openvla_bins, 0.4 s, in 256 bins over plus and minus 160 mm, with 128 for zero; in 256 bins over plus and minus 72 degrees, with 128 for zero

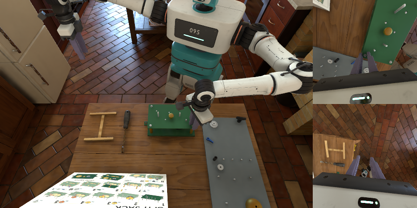R -355 -246 823, 3 56 83, 2 -83 56, 40. L 172 98 788, 4 56 83, -39 -75 53, 18. Base. Camera 812, -3 -56 -83

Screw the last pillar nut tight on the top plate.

128 128 128 128 128 128 80 128 128 128 125 82 60 36 128 128 128
